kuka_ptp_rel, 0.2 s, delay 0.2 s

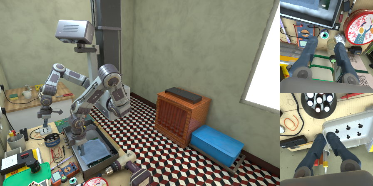R joints 126 26 53 111 58 -11 -9, 406 -153 171, 21 0 -98, 0 100 0, 1. L joints 161 19 11 136 24 -26 -6, 290 234 190, 0 0 -100, 0 100 0, 32. Torso joints 387. Base. Camera 422 857 758, -59 -72 -38, -78 62 4

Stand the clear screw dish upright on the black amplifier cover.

R: PTP_REL {A1 -0.08, A2 -0.02, A3 -0.07, A4 0.17, A5 -0.10, A6 0.34, A7 0.09}
R: GRIP(0.0)
